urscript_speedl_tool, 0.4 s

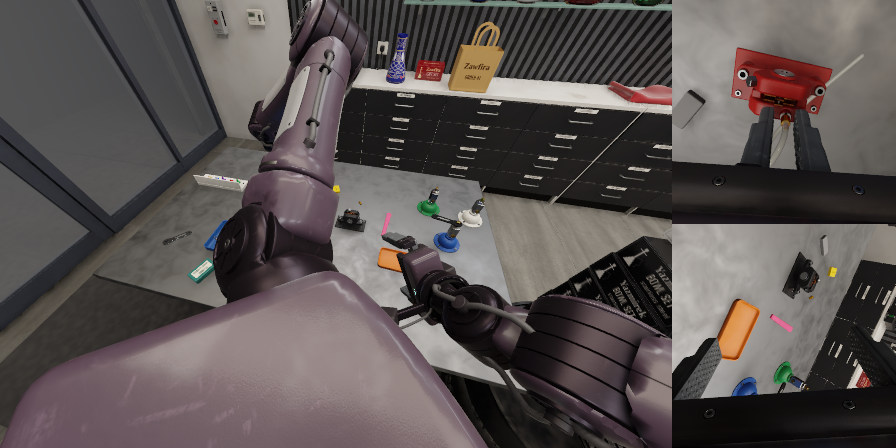R 123 389 232, -18 64 75, -36 -75 56, 110. L -166 528 591, 0 100 -1, -99 0 11, 17. Base. Head 68 49. Camera 605, 0 75 66, 100 0 0

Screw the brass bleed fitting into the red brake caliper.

speedl(in_tool([0.000, 0.000, 0.000, 0.00, 0.00, 0.00]), a=5) # right
rq_move(0) # right
speedl(in_tool([0.048, 0.001, -0.003, 0.00, -0.01, -0.22]), a=5) # left
rq_move(216) # left
set_base([0.000, 0.000, 0.000])
set_head([0.00, 0.00])
